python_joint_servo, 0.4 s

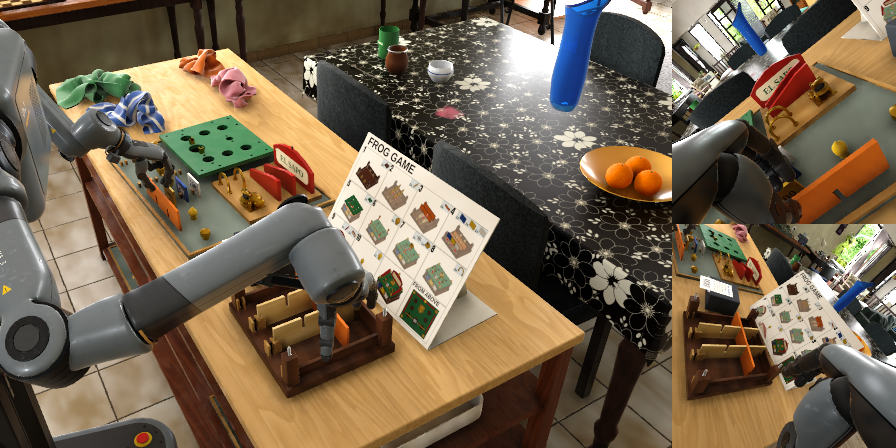R joints 14 61 6 94 91 -86 -47, 537 -427 282, -1 1 -100, 56 83 0, 96, tips 17 -13 122, 29 106 123, 6 107 125, -18 107 121. L joints -52 80 -16 128 -27 -39 108, 306 377 92, 7 2 -100, -95 -30 -8, 17, tips 16 -30 123, 25 -64 124, 6 -63 125, -13 -40 67. Torso joints 767. Base. Camera 326 -1125 983, 23 78 -58, 96 -29 -1
right.servo_j([0.246, 1.070, 0.101, 1.641, 1.583, -1.503, -0.814])
right.gripper.move(0.096)
right.move_thumb(0.017, -0.013, 0.122)
right.move_index(0.029, 0.106, 0.123)
right.move_middle(0.006, 0.107, 0.125)
right.move_ring(-0.018, 0.107, 0.121)
left.servo_j([-0.914, 1.389, -0.286, 2.237, -0.476, -0.684, 1.883])
left.gripper.move(0.017)
left.move_thumb(0.016, -0.030, 0.123)
left.move_index(0.025, -0.064, 0.124)
left.move_middle(0.006, -0.063, 0.125)
left.move_ring(-0.013, -0.040, 0.067)
torso.move(0.767)
base.move(0.000, 0.000, 0.000)

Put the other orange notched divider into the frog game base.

right.servo_j([0.247, 1.070, 0.101, 1.641, 1.583, -1.504, -0.814])
right.move_index(0.029, 0.106, 0.124)
left.servo_j([-0.877, 1.378, -0.324, 2.223, -0.468, -0.691, 1.867])
left.move_middle(0.006, -0.063, 0.124)
left.move_ring(-0.013, -0.040, 0.066)
